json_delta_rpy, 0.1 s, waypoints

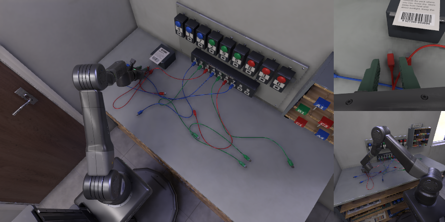R 657 415 60, 77 24 -59, 30 -96 0, 30. Base. Camera 229 -345 1145, 25 37 -90, 66 -74 -12

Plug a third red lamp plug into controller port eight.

{"arm": {"position": {"x": 29.4, "y": 10.2, "z": -37.9}, "rotation": {"roll": 0.3, "pitch": 0.1, "yaw": -0.2}, "grip": 0.20}, "base": {"forward": 0.1, "left": 0.2, "turn_left": 0.0}}
